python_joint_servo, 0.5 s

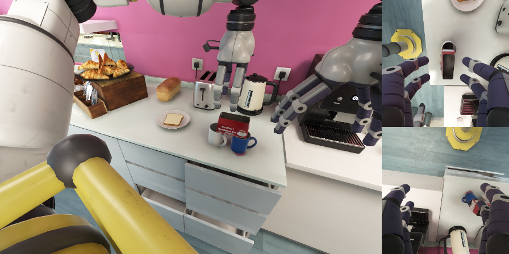R joints 118 11 -94 79 -63 96 131, 675 0 1177, 0 0 -100, -46 89 0, 202, tips 29 -117 235, 29 116 235, -29 116 235, -29 -116 235. L joints -44 144 59 94 -55 87 65, 680 309 1172, 1 -1 -100, 95 32 1, 97, tips 29 62 234, 29 -61 234, -29 -61 234, -29 61 234. Torso joints 591. Camera 136 55 1470, 61 51 -61, 64 -77 0
right.servo_j([2.058, 0.199, -1.646, 1.375, -1.105, 1.683, 2.282])
right.gripper.move(0.202)
right.move_thumb(0.029, -0.117, 0.235)
right.move_index(0.029, 0.116, 0.235)
right.move_middle(-0.029, 0.116, 0.235)
right.move_ring(-0.029, -0.116, 0.235)
left.servo_j([-0.769, 2.505, 1.026, 1.640, -0.958, 1.526, 1.142])
left.gripper.move(0.097)
left.move_thumb(0.029, 0.062, 0.234)
left.move_index(0.029, -0.061, 0.234)
left.move_middle(-0.029, -0.061, 0.234)
left.move_ring(-0.029, 0.061, 0.234)
torso.move(0.591)

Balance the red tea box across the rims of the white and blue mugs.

right.servo_j([2.058, 0.198, -1.646, 1.374, -1.105, 1.685, 2.281])
left.servo_j([-0.712, 2.435, 1.019, 1.686, -0.950, 1.580, 1.127])
left.gripper.move(0.098)
left.move_thumb(0.029, 0.062, 0.235)
left.move_index(0.029, -0.062, 0.234)
left.move_middle(-0.029, -0.062, 0.234)
left.move_ring(-0.029, 0.062, 0.234)
